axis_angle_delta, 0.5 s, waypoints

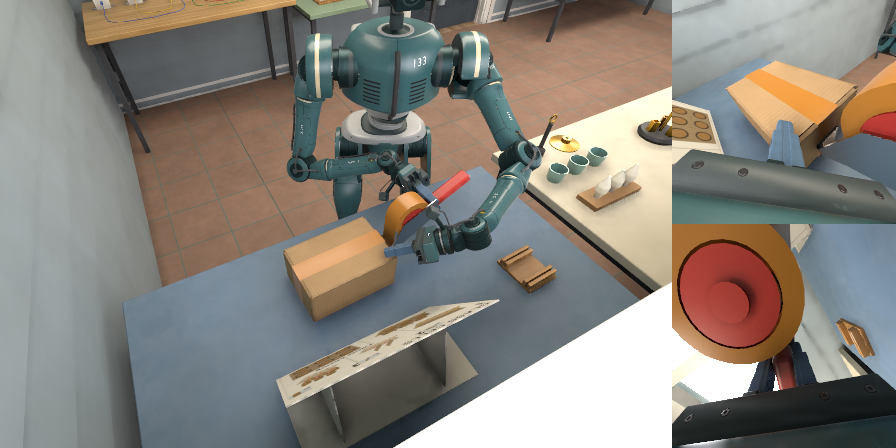R 410 99 162, 86 50 0, -18 32 -93, 23. L 545 -27 128, -7 -91 -41, -88 25 -41, 0. Base. Camera 1140 -131 891, -67 -3 -74, -2 100 -2

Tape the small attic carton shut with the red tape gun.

right position: 1.4 -2.0 1.8; rotation: 0.85 0.53 -0.07 6.4; gripper: 0.0
left position: -0.1 0.0 -1.0; rotation: 0.98 0.19 -0.03 1.2; gripper: 0.0
base: 0.0 0.0 0.0
